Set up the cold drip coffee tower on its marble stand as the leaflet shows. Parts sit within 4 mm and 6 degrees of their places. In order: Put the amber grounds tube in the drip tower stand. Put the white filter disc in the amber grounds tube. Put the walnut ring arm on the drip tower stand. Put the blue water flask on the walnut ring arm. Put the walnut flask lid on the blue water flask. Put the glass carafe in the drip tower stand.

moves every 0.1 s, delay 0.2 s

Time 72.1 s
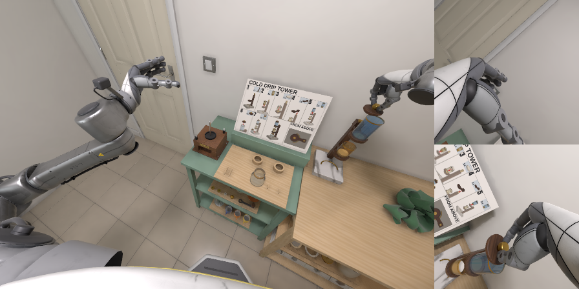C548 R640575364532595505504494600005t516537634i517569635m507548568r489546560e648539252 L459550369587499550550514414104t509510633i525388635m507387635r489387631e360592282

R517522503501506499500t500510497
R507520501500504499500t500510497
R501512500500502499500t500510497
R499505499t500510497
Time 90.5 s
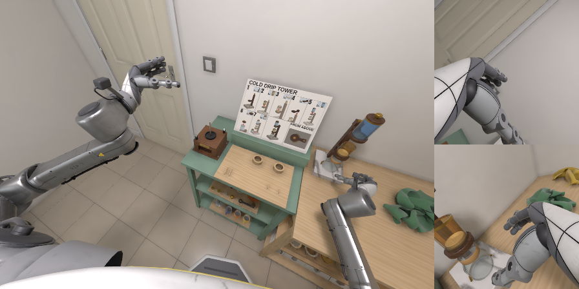C548 R645651337512556582599499487083t511502634i526600635m507600636r489544571e593639216 L459550369587499550550514414104t509510633i525388635m507387635r489387631e361592283

hold
hold
hold
hold
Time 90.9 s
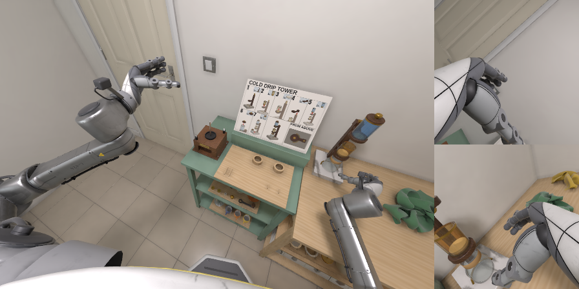C548 R645648336512556582599499487083t511502634i526600635m507600636r489544571e594638214 L459550369587499550550514414104t509510633i525388635m507387635r489387631e361592283

hold
hold
hold
hold
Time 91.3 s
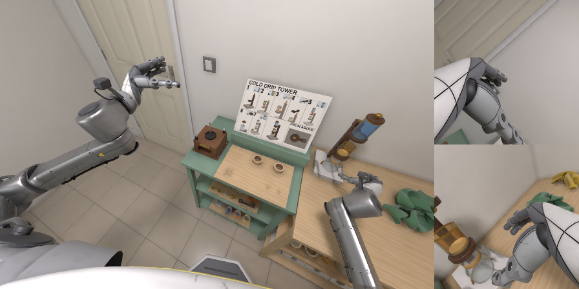C548 R645648336512556582599499487083t511502634i526600635m507600636r489544571e594638214 L459550369587499550550514414104t509510633i525388635m507387635r489387631e361592283

hold
hold
hold
hold
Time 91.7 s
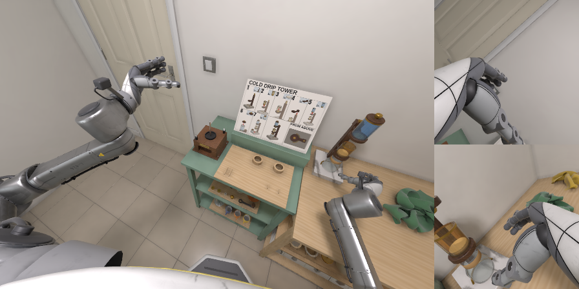C548 R645648336512556582599499487083t511502634i526600635m507600636r489544571e594638214 L459550369587499550550514414104t509510633i525388635m507387635r489387631e361592283

done
